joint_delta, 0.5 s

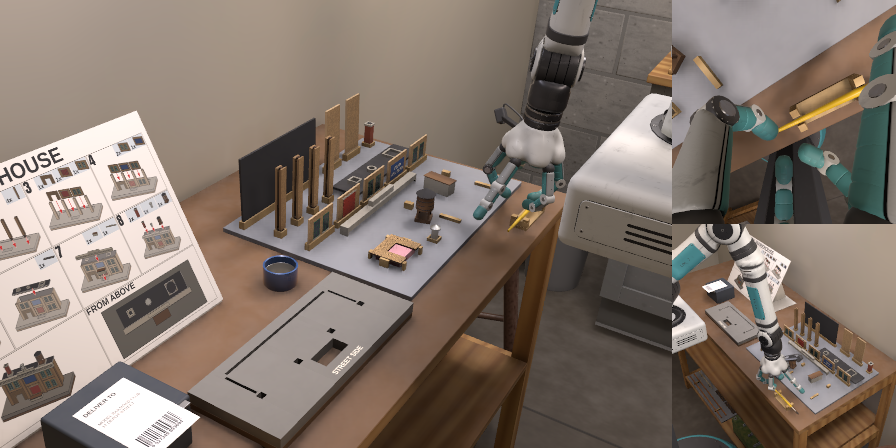R joints 43 40 129 28 8 104, 355 -253 59, 9 0 -100, -99 -8 -9, 29, tips 0 -23 133, 112 -36 130, 13 18 133, -13 18 133, -112 -36 130. Torso joints 865. Base. Camera -16 952 690, 45 -74 -49, -84 -54 4

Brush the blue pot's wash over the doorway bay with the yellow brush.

R490530501633470430499t500500500i502499499m500500499r500500499l498499499 B500500500
